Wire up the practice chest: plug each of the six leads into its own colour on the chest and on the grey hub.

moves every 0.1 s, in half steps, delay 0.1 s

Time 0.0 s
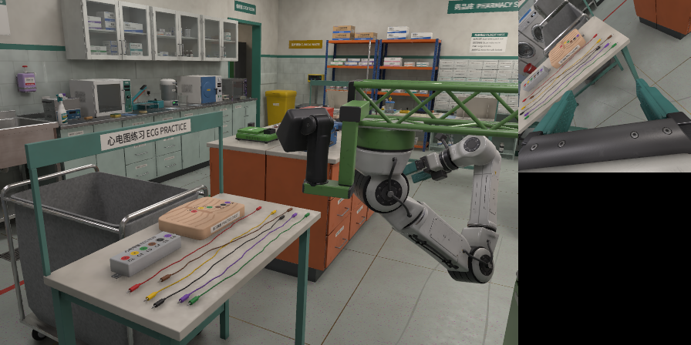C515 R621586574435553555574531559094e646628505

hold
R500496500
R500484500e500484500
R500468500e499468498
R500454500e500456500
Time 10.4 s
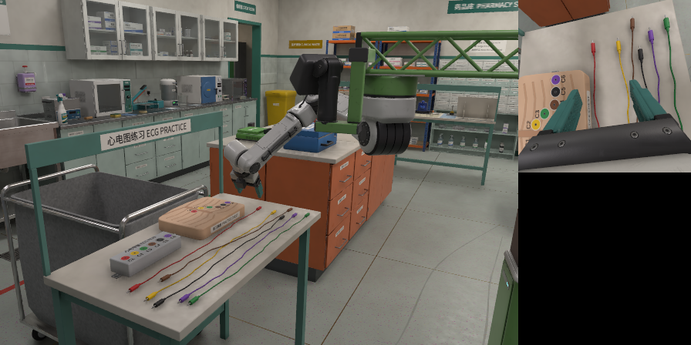C515 R494621633512584553591511461066e564529609

R503512538470482535460
R503518554478488525467
R503526566e524522504
R502530560508504490500
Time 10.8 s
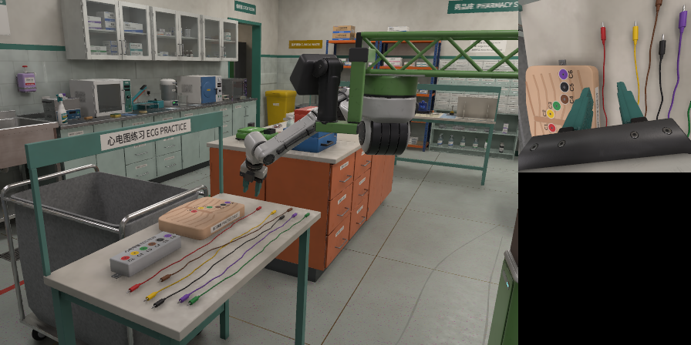C515 R494623641490592538592523467035e577532612

R505528549523512472500
R502526537529518463500
R502524534531520462500e404544482
R504530533527518464500e418570478
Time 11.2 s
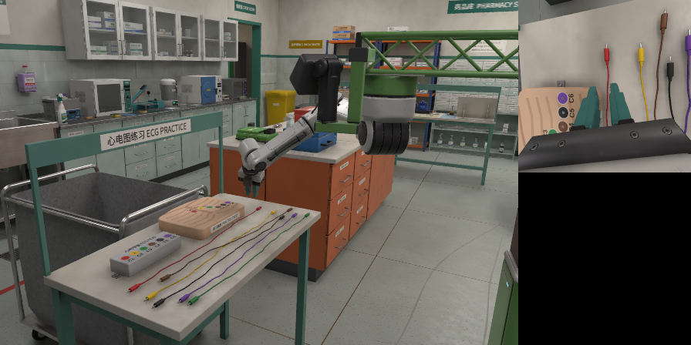C515 R495629652507588548592513463020e565537610

R506540532523516469500e433588476
R507540526515510479500e454574479
R508536516
R506518510503502498500
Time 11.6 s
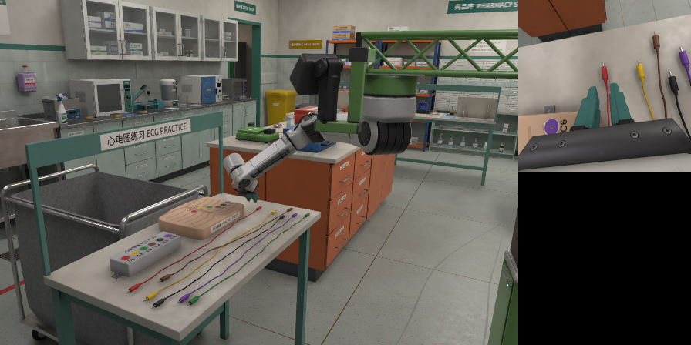C515 R495637659530576558589500454020e551552606

R501508502
hold
hold
hold
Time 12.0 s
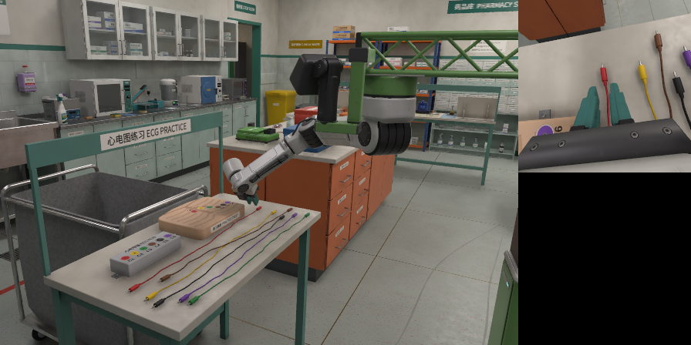C515 R496640660531575559589500454020e550554605

R508516514500500500494e506522499
R518532524e512542497
R521540530e508544495
R516536525
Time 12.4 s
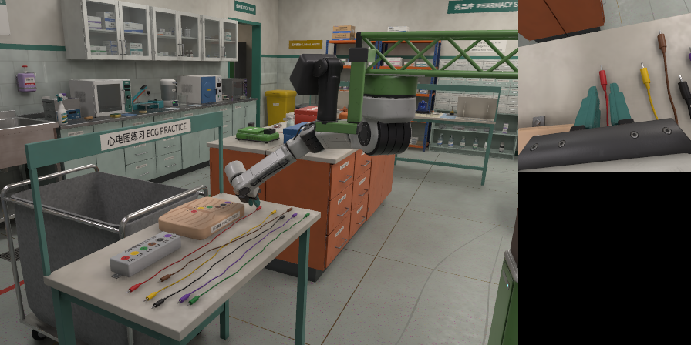C515 R499645664531575559588500453014e552561604

R511530517
R505520508
R502510503
hold
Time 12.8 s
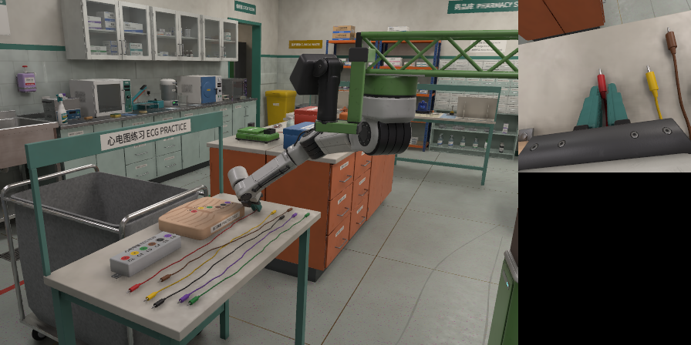C515 R500650666531575559589500454014e551564603

hold
R500502500500500500486
hold
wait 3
R502502499
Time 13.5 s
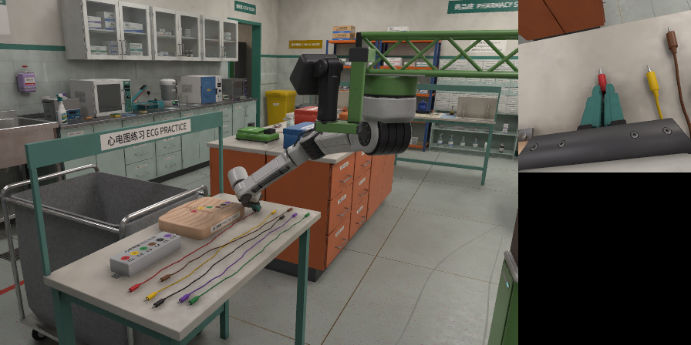C515 R500650666531574559589500454006e551564603

hold
hold
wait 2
R497476492
R492450486498502504500
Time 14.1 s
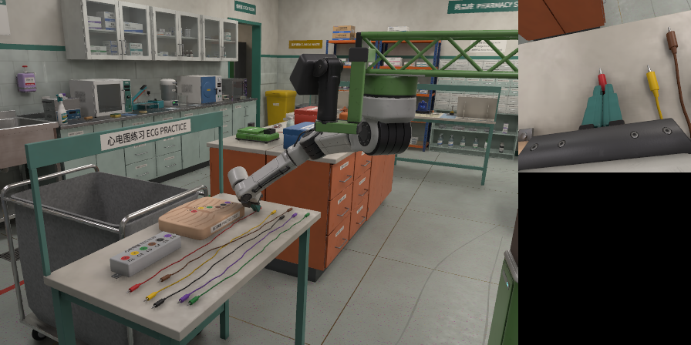C515 R500648666531574559589500454005e552563604

R479424482491512515500
R469416477482520528500e523442518
R454418472477526538500
R443430469476528541500
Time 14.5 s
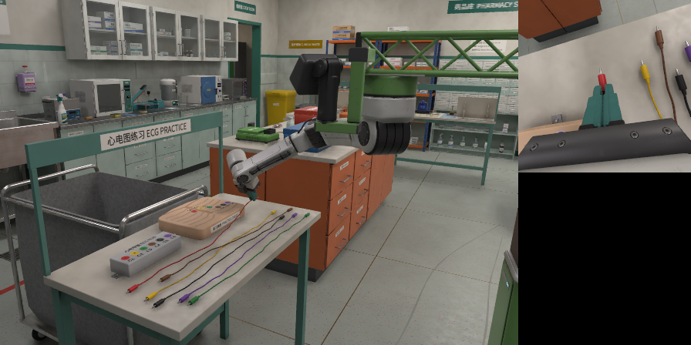C515 R493632661523585548581510443005e557553607

R434446466474528542500
R431456465474526542500
R432468467474528542500
R431476468474528542500e497504499
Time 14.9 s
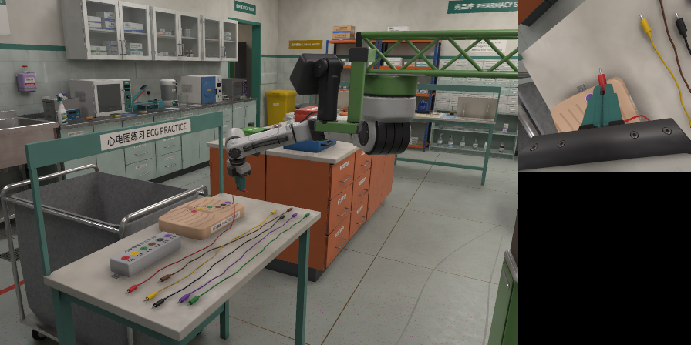C515 R479623654503596528563520425005e557551608

R428482467474528542500e501510497
R431486468474528542500e503518498
R433490468474528542500e506526499
R436488469475526544500
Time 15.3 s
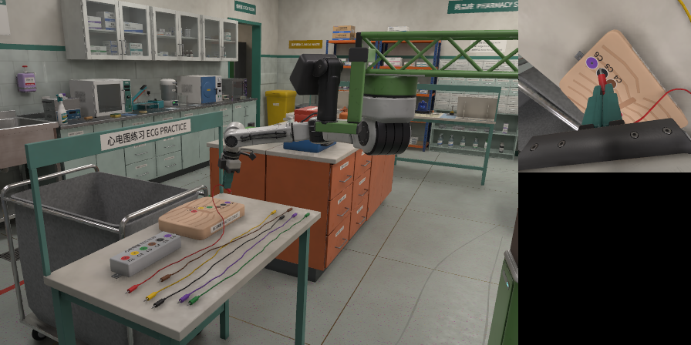C515 R465619647477597512540520410005e557554607

R437490466475526544500
R438490468477528543500
R439492470474528542500
R440496469474528542500
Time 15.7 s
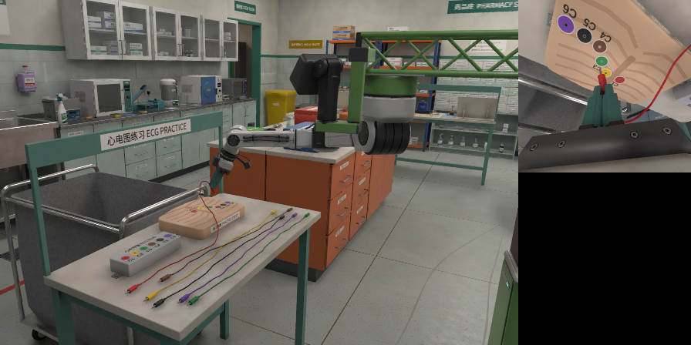C515 R451618641450587502515512402005e560563606

R442504468475528544500e516558488
R445512468476526541500
R458530474484520531500
R470546481491512520500
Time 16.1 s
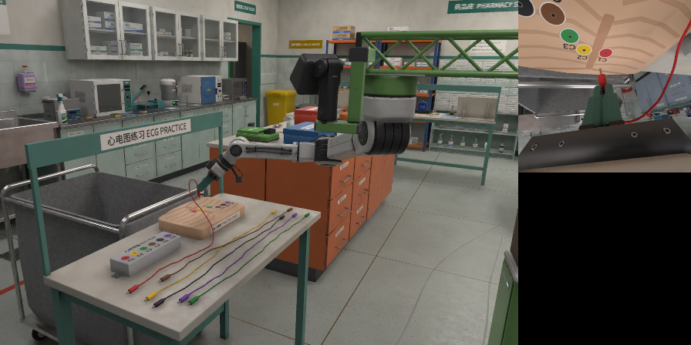C515 R441619635430571500497498400005e562572604

R484546489495506510500
R493534497
R499518498
hold
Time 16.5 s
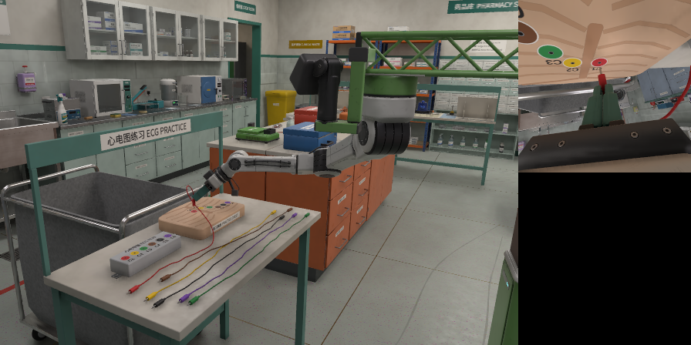C515 R438628633425567501493494400005e561581600

hold
hold
hold
hold
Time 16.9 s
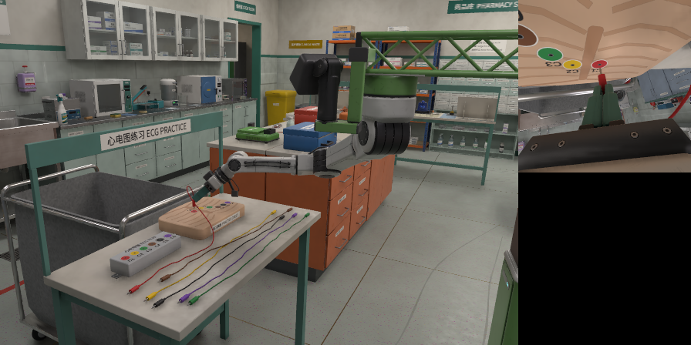C515 R438628633426567501493494400005e561581600

hold
hold
R500500500
hold
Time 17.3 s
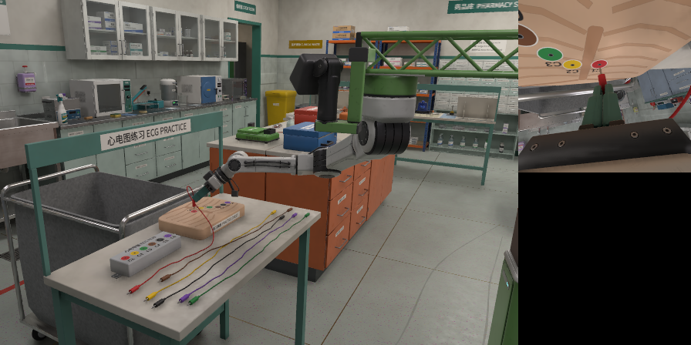C515 R438628633426567501494494400005e561581600

R499504498502500499500
R499506498503500498500
R499510498
R500510500
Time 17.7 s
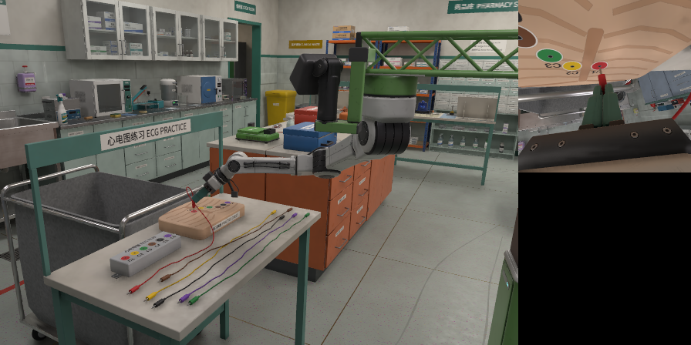C515 R438629633426567502494496400005e560582599

R502512499
R503512501
R502514499
R502516499500500500500
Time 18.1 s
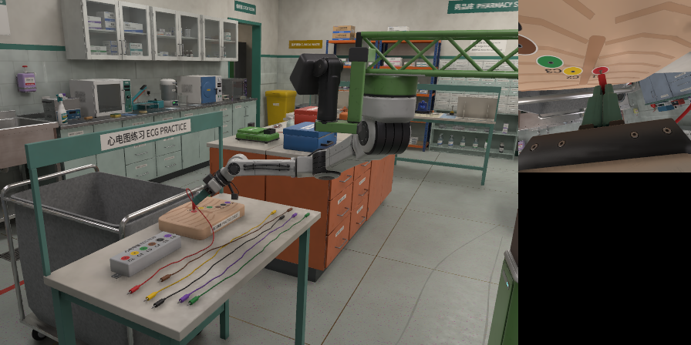C515 R438632633426567502494496400005e560583599

R503518498
R503522498
R502524496
R502522496
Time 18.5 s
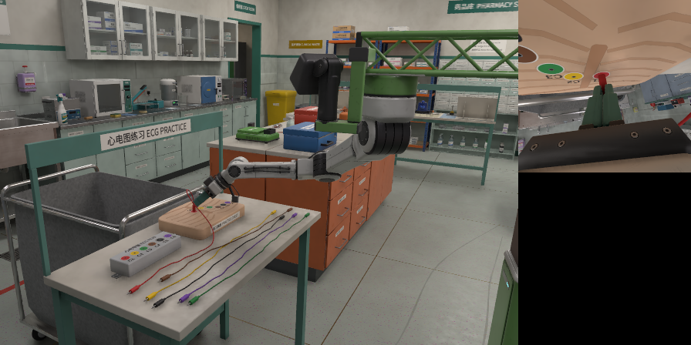C515 R438633633425566502494496400005e561585598

R504524495
hold
hold
hold
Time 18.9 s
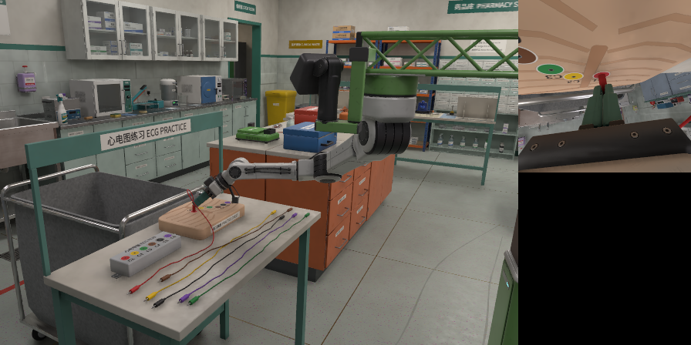C515 R438633633424565503494497400005e561585598

R502514496e493490504
R501506497
R500500500
R500498500
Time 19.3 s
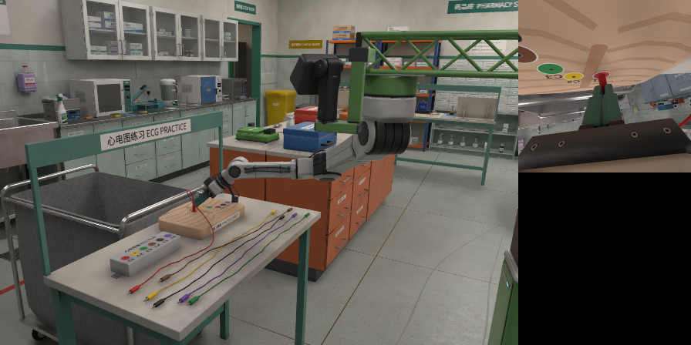C515 R438633633425566502494496400005e561584598

R500496500
hold
hold
R500496500500500500510
R500496500500500500509
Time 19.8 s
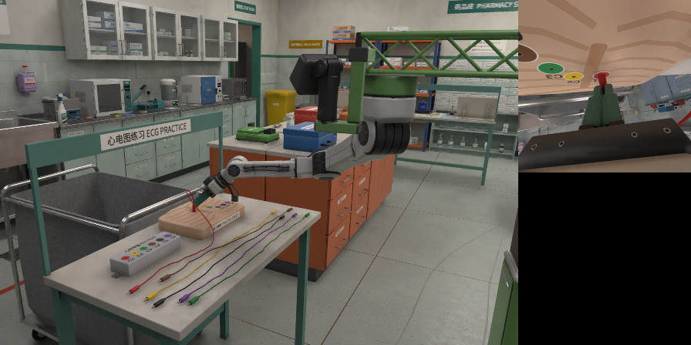C515 R438633633426568502493496400005e560583599

hold
R500498500
hold
hold
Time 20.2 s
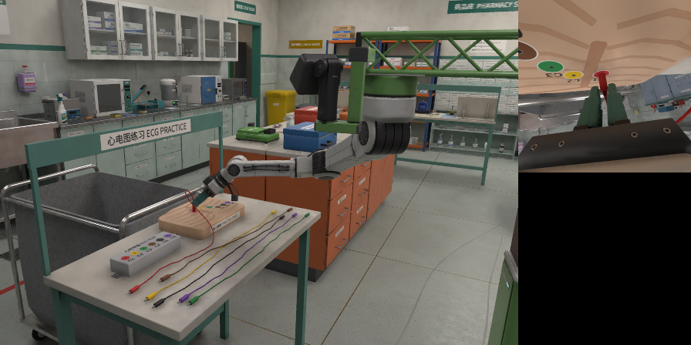C515 R438633633426567502493496400014e560583599

R507488500
R521468499
R537442498493506497500
R547424492483516487500e542466526
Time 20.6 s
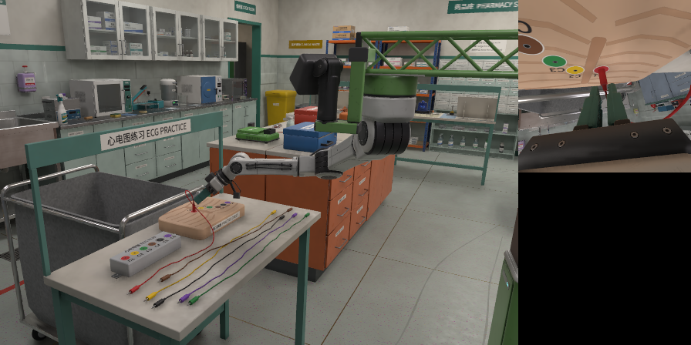C515 R442627633427568502492494400014e565582600

R545420477476526477500e527454528
R533428451474532469500e504452521
R515452425474536466500e479462511
R494474407479540466500e451468500
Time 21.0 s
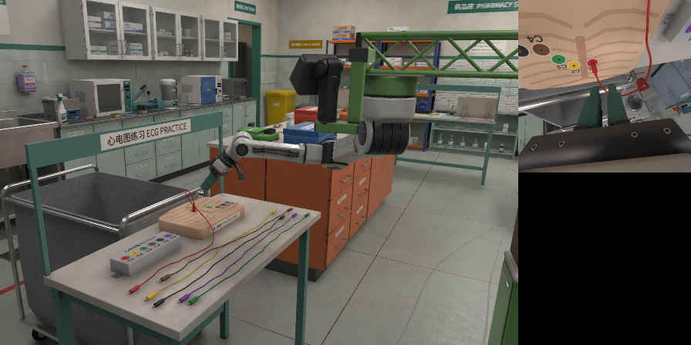C515 R449613626439579503472482406014e568575604

R479494395481542469503e431480491
R474500389486546473500e420488481
R471504386487548480504e420498474
R469504382489548486500e422506466
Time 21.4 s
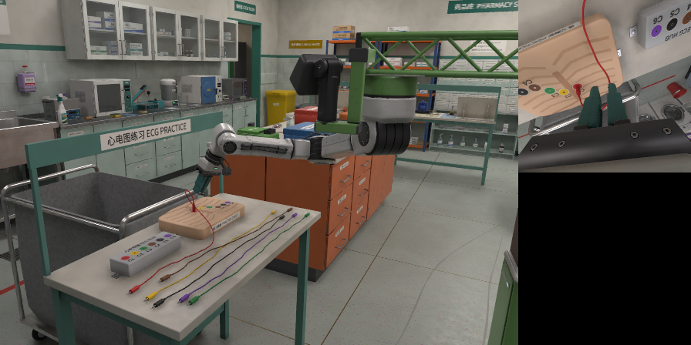C515 R444612601461591510437481425018e552570602

R471508381487548494500e429516462
R471508381486548500500e439526458
R471512381479546504500e445534454
R470514380471544506500e454538453
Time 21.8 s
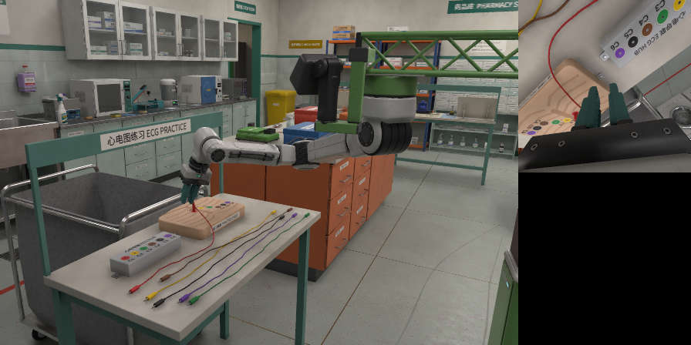C515 R438613579466593513417477449018e541574595

R473516385464540506500e460540452
R473516392459534502500e469542454
R475516403455530500503e475538456
R479518409451526497500e483536461
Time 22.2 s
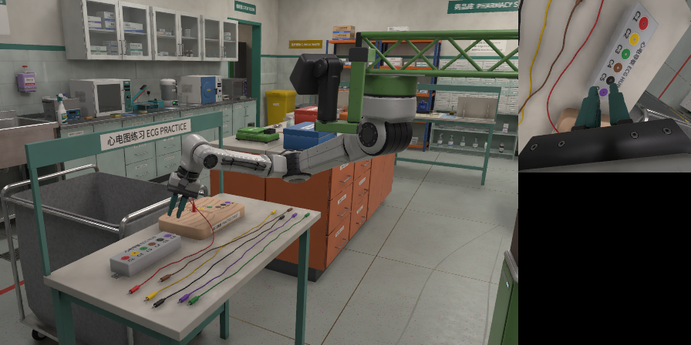C515 R432617553465594494407465486018e531584583

R480518416450522496500e487534464
R481518420448518492500e488532465
R480520423447518491500e489530464
R481520424449516490500e491530463
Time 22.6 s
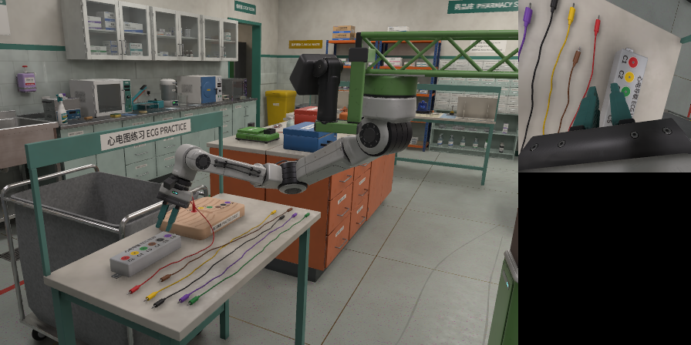C515 R428621538467589468406469509021e529589577

R482528426449516490500e490532461
R480538430449518487500
R481550436453520485500
R483562447457520484500
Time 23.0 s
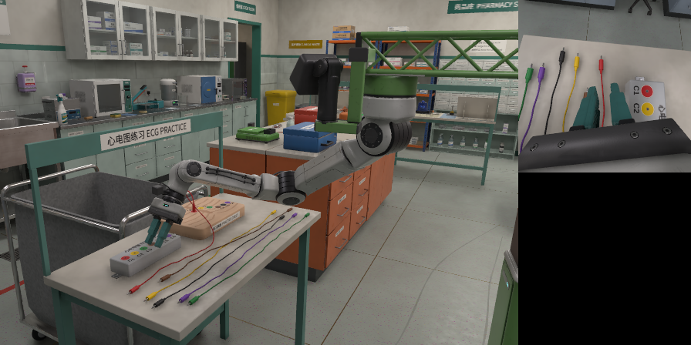C515 R424628523469575442406485531021e527595569

R487564461468516487500
R491554475481510493500
R494534487492506498500
hold
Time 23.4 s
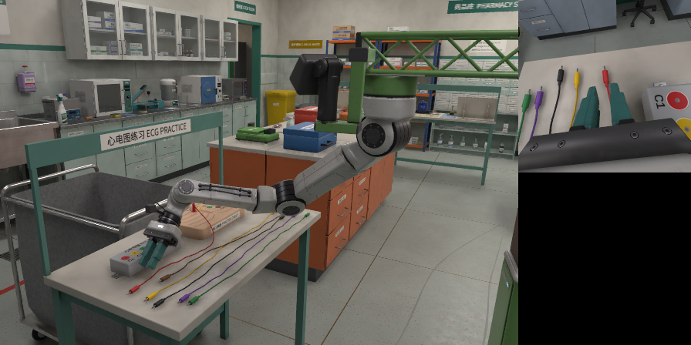C515 R421640515468565431409500542021e526601561

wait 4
R500498500
hold
hold
R494512483500500500493
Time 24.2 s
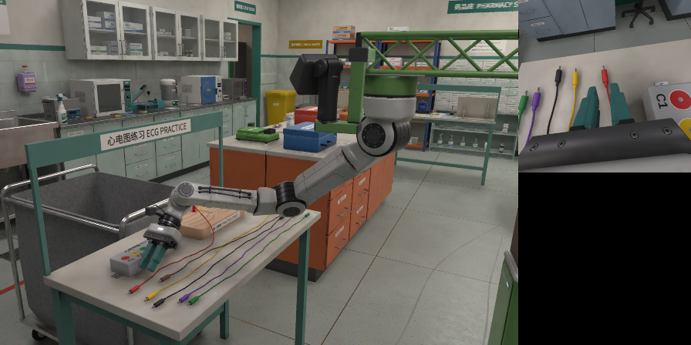C515 R421641515468564431409500542021e526602560

R487526468
R486534462
R488532470e484496482
R492526479
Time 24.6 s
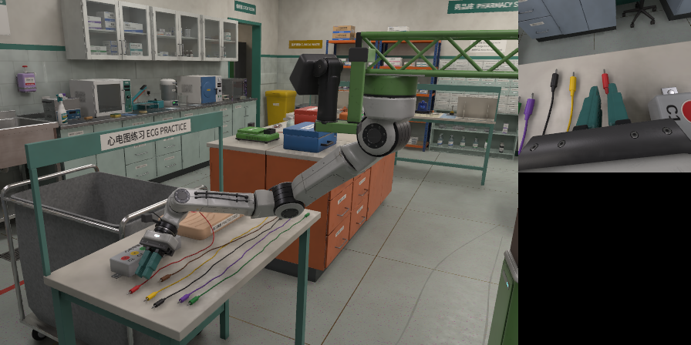C515 R419645510468564431409500542014e524602556

R495518489
R498510497
hold
hold
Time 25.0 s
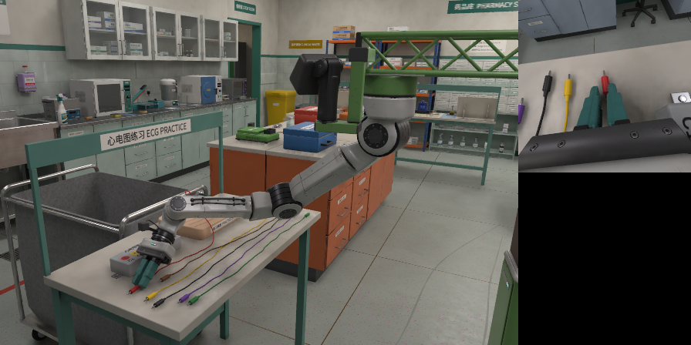C515 R418649507468564431409500542014e522601554

R500502500500502500486
hold
hold
hold
hold
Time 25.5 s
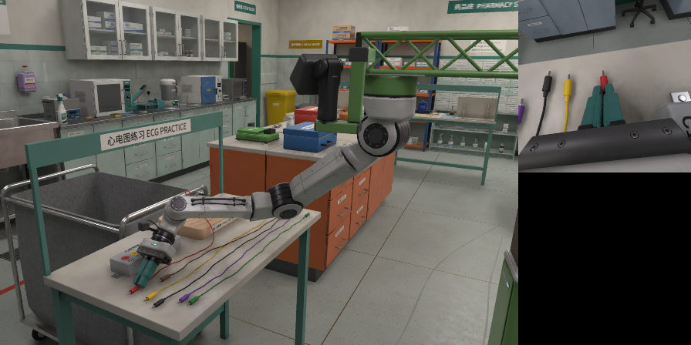C515 R418649507467564431410500543006e522601554

hold
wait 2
R501478506502498499500
R503454512506496499500
R502436518520490502500
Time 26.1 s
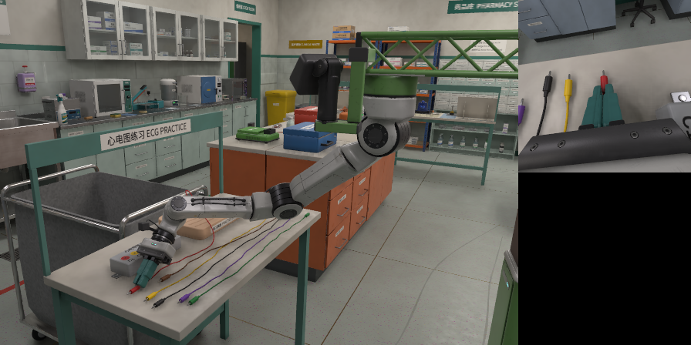C515 R418648507468565431409500542005e522601555

R499436517534482502500
R494438518544476503500
R490444518547474504500e454430512
R487452520547474504500
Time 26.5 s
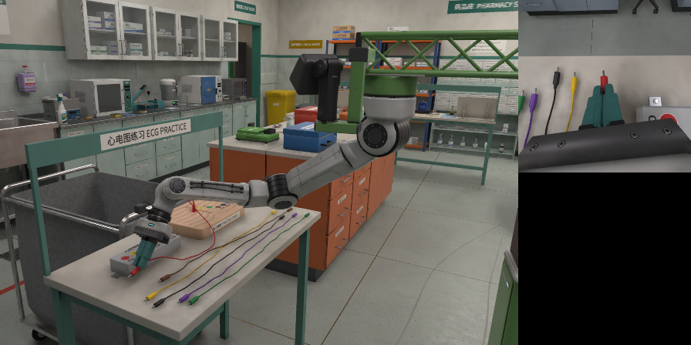C515 R417634512475580446405489528005e515590559

R484454524547474504500
R483460522548474501500
R483464525549474503500
R483470525547474504500
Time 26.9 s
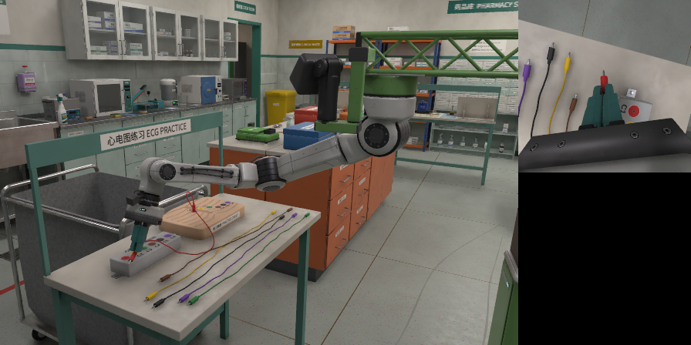C515 R414626516481593469402482507005e508579558

R481474526547476504500
R480478524547476504500e470452474
R480482522547474504500
R480486522547474504500
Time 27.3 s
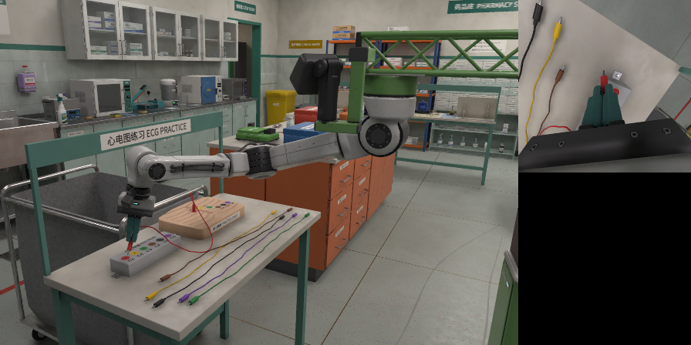C515 R410620522481598502404482479005e500566552

R480490522547474504500
R480492522550474504500
R482496521548474505500
R484506519547476504500e491494475
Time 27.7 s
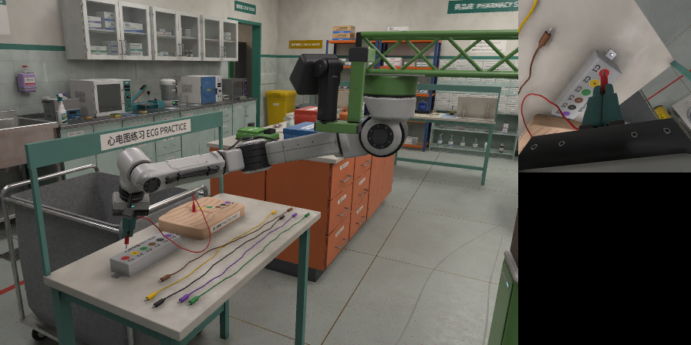C515 R406618526475591532411491456005e497563545

R486518518544476503500e492500476
R486530516537480503500
R490542514525486503500
R494542509
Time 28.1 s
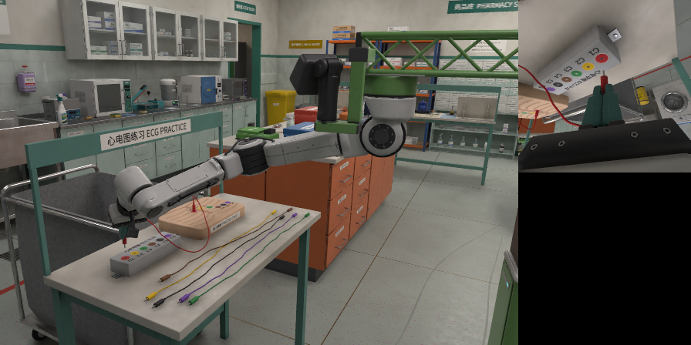C515 R403621530467580551418503443005e496564541

R499534503503498501500
R501516502
R501506502
hold
